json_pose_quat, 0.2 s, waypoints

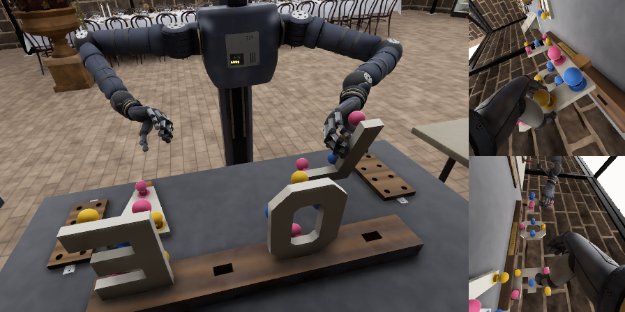R 439 -330 189, 89 0 -45, 20 90 39, 57, tips 15 11 124, 21 83 125, 4 83 125, -12 84 122, -27 86 109. L 649 136 212, 94 1 -34, 0 100 2, 37, tips 15 -23 124, 21 -75 125, 4 -75 125, -13 -75 121, -27 -71 109. Base. Camera 1083 -210 553, -81 13 -57, 19 98 -6
{"right": {"position": [0.439, -0.330, 0.189], "rotation": [0.509, 0.191, 0.831, 0.118], "gripper": 0.057, "thumb": [0.015, 0.011, 0.124], "index": [0.021, 0.083, 0.125], "middle": [0.004, 0.083, 0.125], "ring": [-0.012, 0.084, 0.122], "little": [-0.027, 0.086, 0.109]}, "left": {"position": [0.649, 0.136, 0.212], "rotation": [0.573, 0.004, 0.820, 0.006], "gripper": 0.037, "thumb": [0.015, -0.023, 0.124], "index": [0.021, -0.075, 0.125], "middle": [0.004, -0.075, 0.125], "ring": [-0.013, -0.075, 0.121], "little": [-0.027, -0.071, 0.109]}, "base": [0.000, 0.000, 0.000]}

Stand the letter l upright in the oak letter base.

{"right": {"index": [0.021, 0.082, 0.125]}, "left": {"position": [0.669, 0.171, 0.221], "rotation": [0.635, 0.004, 0.772, 0.009], "gripper": 0.023, "thumb": [0.018, -0.068, 0.102], "index": [0.020, -0.047, 0.117], "middle": [0.004, -0.061, 0.121], "ring": [-0.012, -0.068, 0.120], "little": [-0.027, -0.070, 0.109]}}
